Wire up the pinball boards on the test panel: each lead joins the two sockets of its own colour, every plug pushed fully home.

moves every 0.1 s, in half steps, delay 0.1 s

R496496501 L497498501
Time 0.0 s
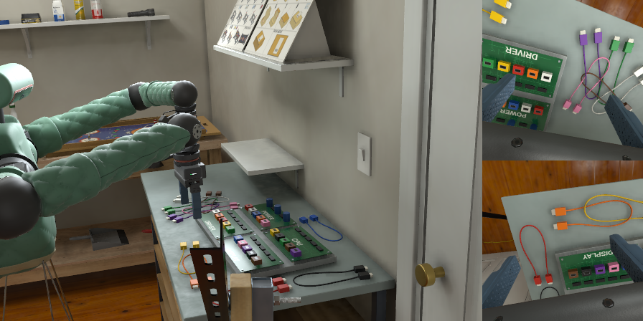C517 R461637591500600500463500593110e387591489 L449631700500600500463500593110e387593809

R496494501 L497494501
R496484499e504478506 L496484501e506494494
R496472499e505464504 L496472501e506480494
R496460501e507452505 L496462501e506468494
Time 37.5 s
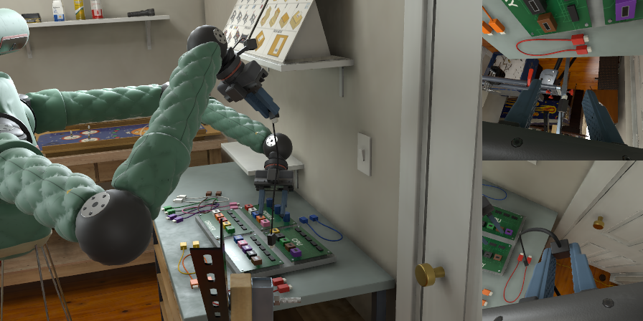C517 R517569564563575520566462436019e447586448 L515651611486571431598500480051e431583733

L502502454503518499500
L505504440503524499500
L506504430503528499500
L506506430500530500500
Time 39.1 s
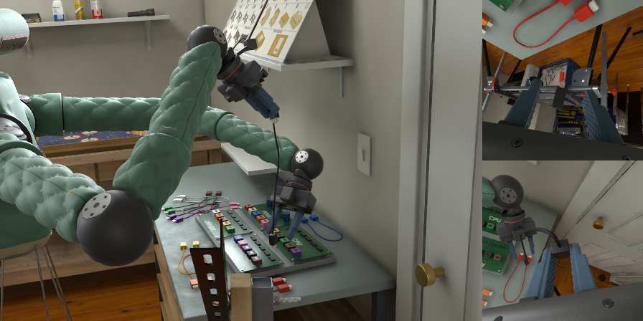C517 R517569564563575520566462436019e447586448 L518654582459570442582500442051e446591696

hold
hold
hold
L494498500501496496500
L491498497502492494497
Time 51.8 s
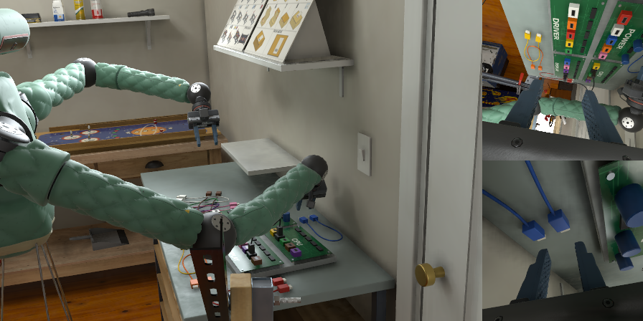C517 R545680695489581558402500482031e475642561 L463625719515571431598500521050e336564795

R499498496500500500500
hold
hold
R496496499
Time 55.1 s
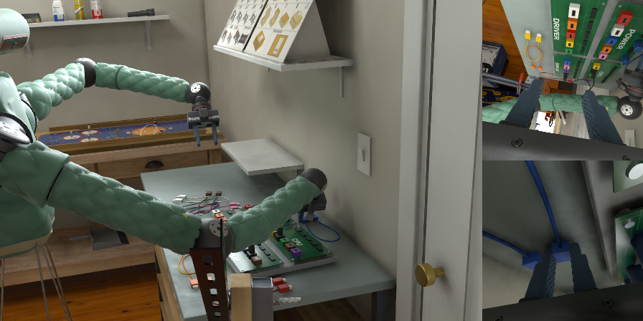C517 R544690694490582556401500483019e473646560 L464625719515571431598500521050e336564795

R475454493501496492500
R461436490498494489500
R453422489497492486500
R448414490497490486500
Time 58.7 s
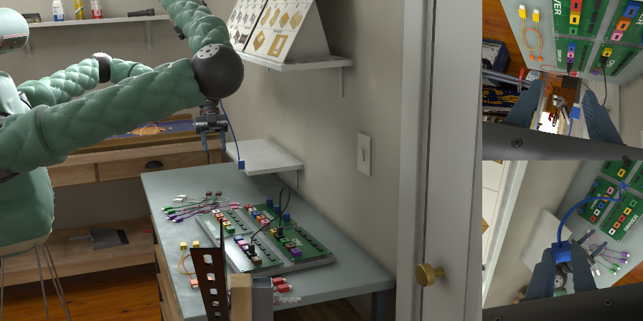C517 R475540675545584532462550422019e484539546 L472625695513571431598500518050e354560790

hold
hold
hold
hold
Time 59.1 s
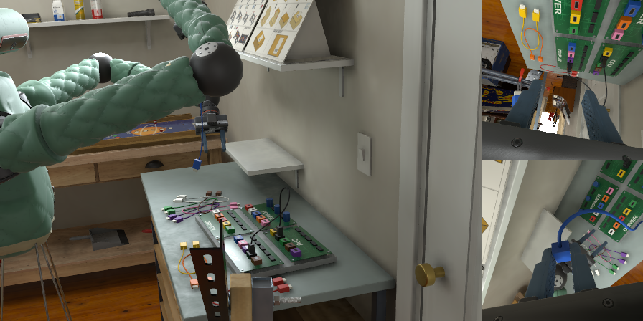C517 R474540675545584532462550422019e484539545 L472625695513571431598500518050e354560790

hold
R497496497
hold
hold
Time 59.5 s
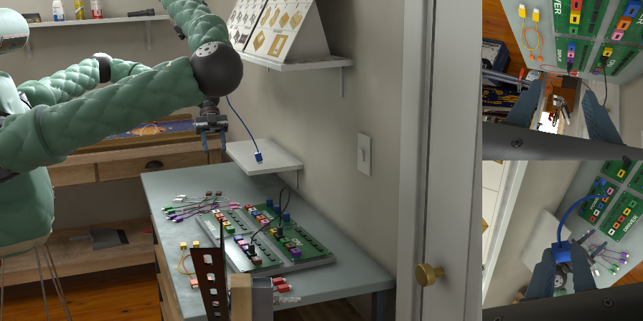C517 R475540675545584532462550422019e484539545 L472625695513571431598500518050e354560790

hold
hold
hold
hold
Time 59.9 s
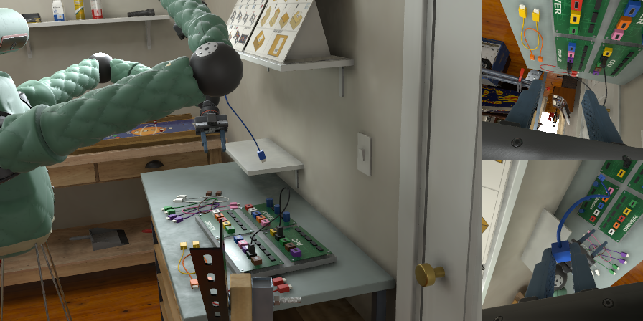C517 R474540675545584532462550422019e484539545 L472625695513571431598500518050e354560790

hold
hold
hold
hold
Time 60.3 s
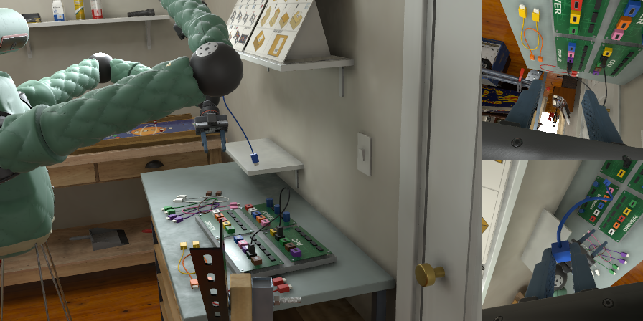C517 R474540675545584532462550422019e484539545 L472625695513571431598500518050e354560790

hold
hold
hold
hold
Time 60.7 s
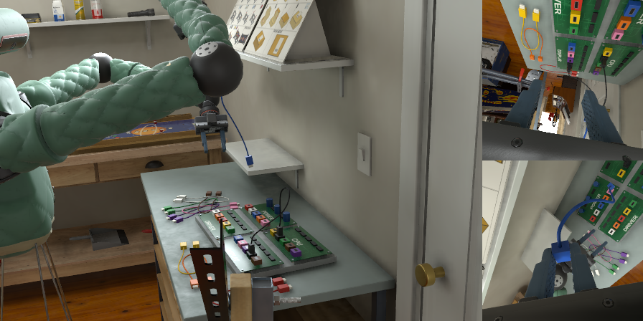C517 R474540675545584532462550422019e484539545 L472625695513571431598500518050e354560790

hold
hold
hold
hold
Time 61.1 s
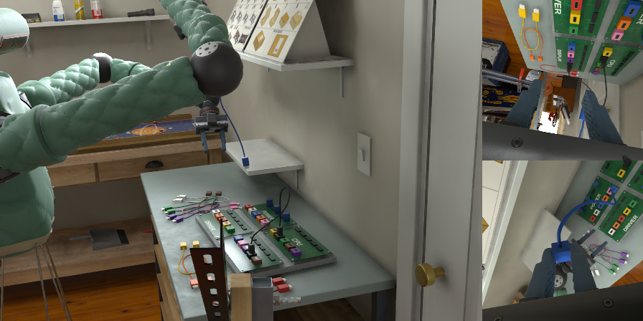C517 R474540675545584532462550422019e484539545 L472625695513571431598500518050e354560790

hold
hold
hold
hold
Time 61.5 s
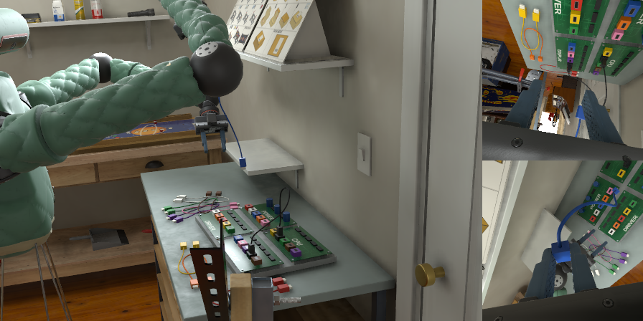C517 R474540675545584532462550422019e484539545 L472625695513571431598500518050e354560790

hold
hold
hold
hold
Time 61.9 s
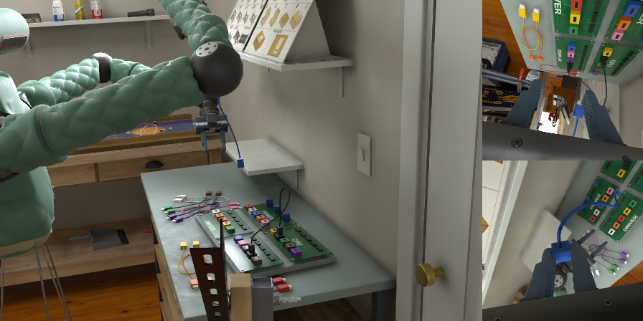C517 R474540675545584532462550422019e484539545 L472625695513571431598500518050e354560790

hold
hold
hold
hold
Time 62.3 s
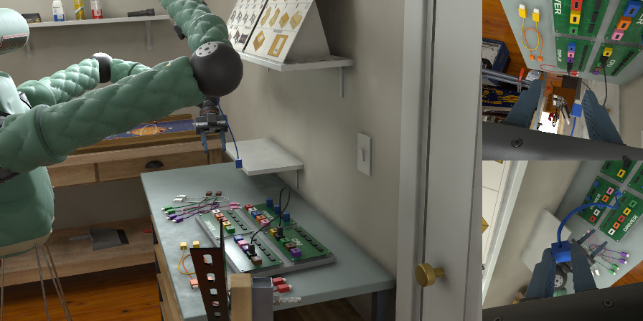C517 R474540675545584532462550422019e484539545 L472625695513571431598500518050e354560790

hold
hold
hold
hold
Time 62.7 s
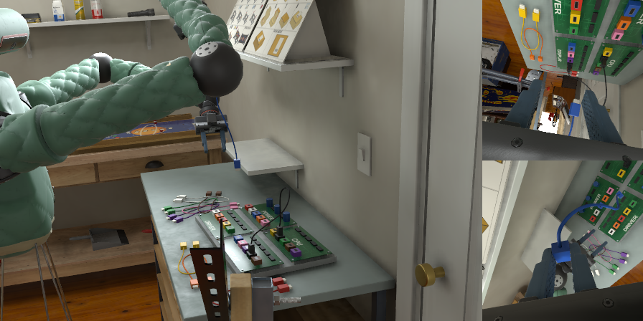C517 R474540675545584532462550422019e484539545 L472625695513571431598500518050e354560790

hold
hold
hold
hold
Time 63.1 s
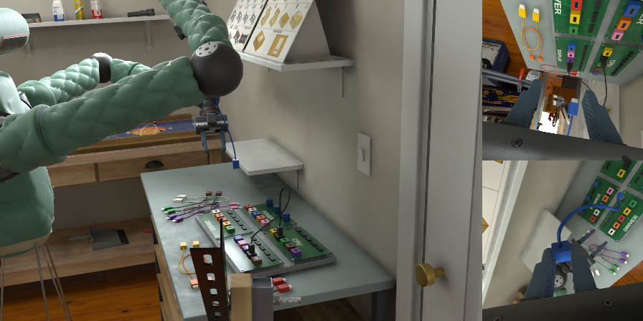C517 R474540675545584532462550422019e484539545 L472625695513571431598500518050e354560790

hold
hold
hold
hold
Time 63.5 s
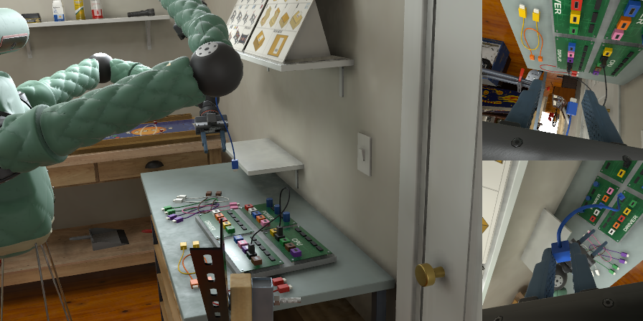C517 R474540675545584532462550422019e484539545 L472625695513571431598500518050e354560790

hold
hold
hold
hold
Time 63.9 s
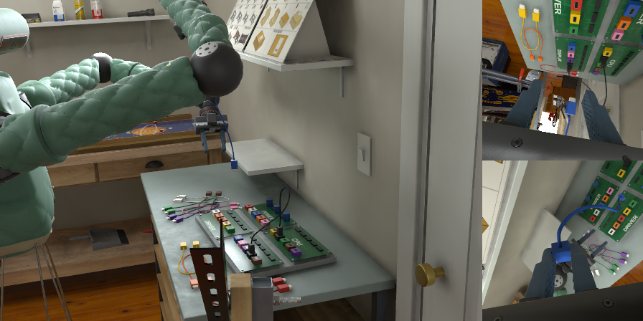C517 R474540675545584532462550422019e484539545 L472625695513571431598500518050e354560790

hold
hold
hold
hold
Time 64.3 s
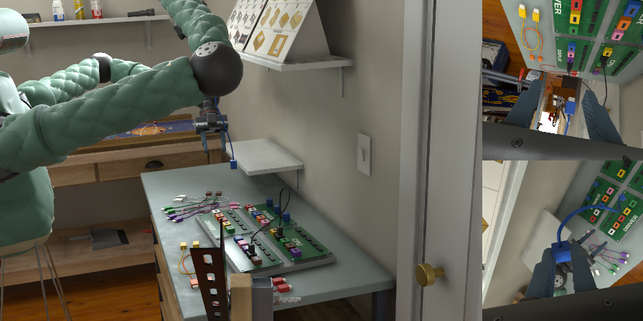C517 R474540675545584532462550422019e484539545 L472625695513571431598500518050e354560790

L505498487
L514500473500502500500
L524502456500506500500
L533504444501510498500e576500472
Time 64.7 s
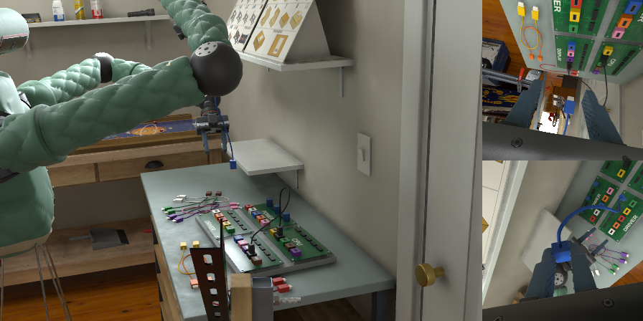C517 R474540675545584532462550422019e484539545 L474626692512571430599500517050e360559788

L536504436501510498500
L536504436500508500500
L535504438500508500500
L532502441500508500500
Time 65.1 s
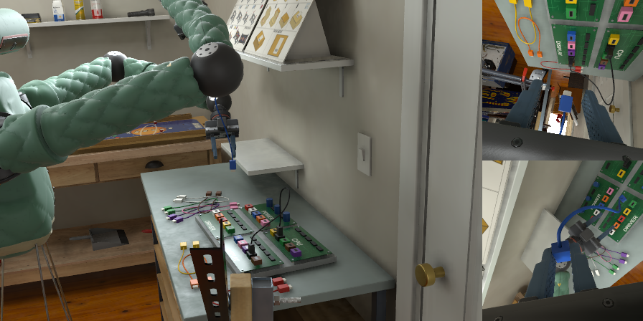C517 R475540675545584532462550422019e484539545 L481627680508571430599500511050e372558783

L525500454500506500500
L516500467500504500500
L506498483
hold
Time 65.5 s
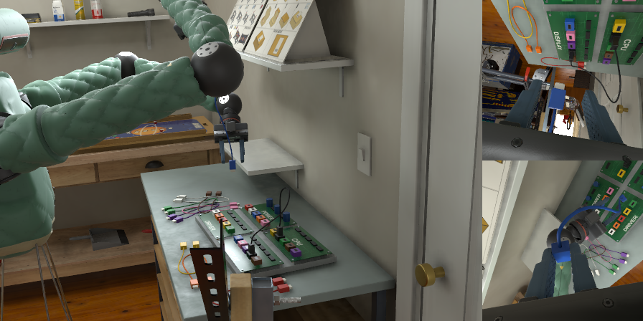C517 R475540675545584532462550422019e484539546 L487628670504571429600500506050e382559778

hold
hold
L498498489504504499500
L497498480508506501494
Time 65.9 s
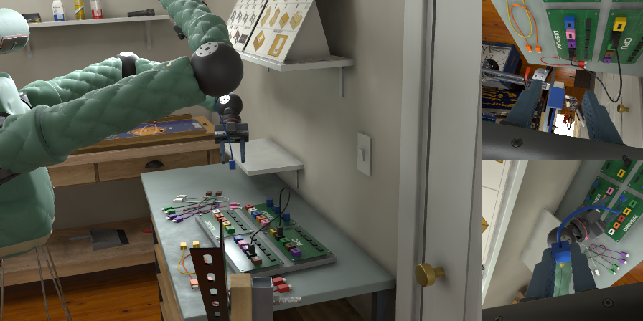C517 R474540675545584532462550422019e484539546 L488628670504571430600500505050e384558777

L497498467510504502500
L497498461510504502490
L498498465
L498498476502502501496
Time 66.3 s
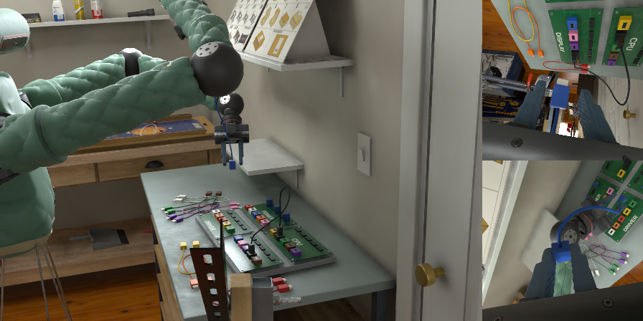C517 R475540675545584532462550422019e484539546 L487628664501575434600501502040e388555773

L498498487500500500500
L498496493
hold
hold
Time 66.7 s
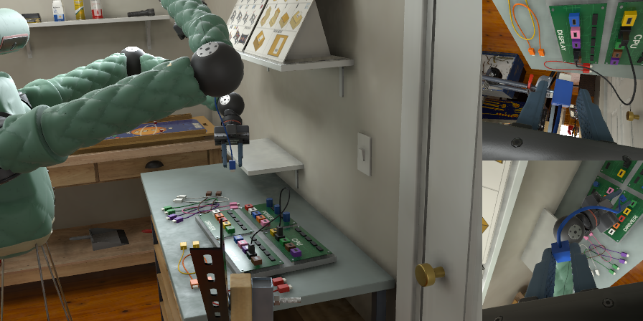C517 R474540675545584532462550422019e484539546 L487628661500575434600501501036e390554772

L499498496500500500464
hold
hold
hold
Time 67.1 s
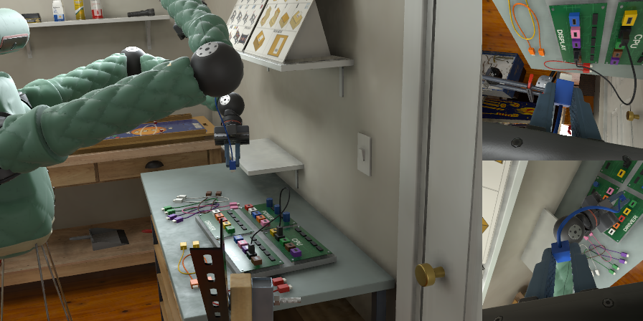C517 R475540675545584532462550422019e484539546 L487629661500575434600501501019e390554772

R498506495499500497500 L499496502502502501500
R498522489498496495500 L502498505503506499500
R501546479496492492500 L510498514505514498500
R505572470493488489500 L516500525507522498500
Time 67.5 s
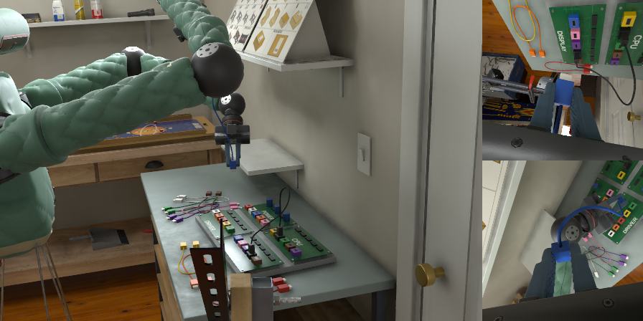C517 R474544674547583531465550420019e484541543 L488629662498576435600501498019e391555771

R506590466491486484500 L523502532509528499500
R507598464489484483500 L525504537509530499500
R504598465487484483500e509550458 L524502539507532498500e542512473
R502598465487484483500e506548460 L524500540507532498500e542512471
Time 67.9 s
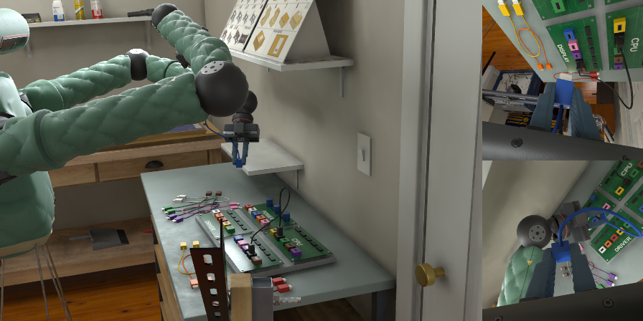C517 R476562668552580531478548415019e486549536 L493630669487580441598500480019e395556769

R501600462487484483500e506554460 L524498540506532500500
R505596463489486483500e503552461 L522500538504532501500
R505600463487486483500e503552461 L524502539504534501500
R504600465487486483500e502552465 L521508535502534501500
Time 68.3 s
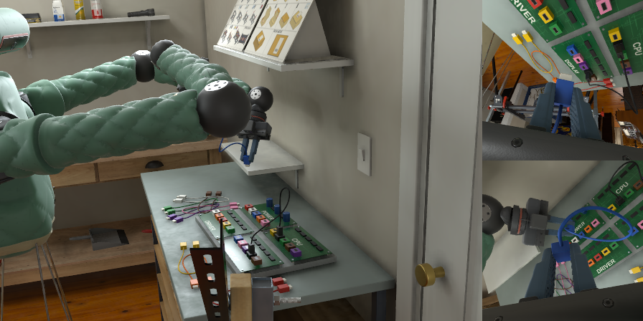C517 R477584661559575530494541409019e487558527 L499630679474581448590501456019e402558764

R505602463487486483500e501552462 L519514530501534503500
R504598465487486483500e500550466 L511526523501532504500
R504596465485486482500e499552474 L505534517499532504500
R504600465483486481500e499552474 L502544513497532503500
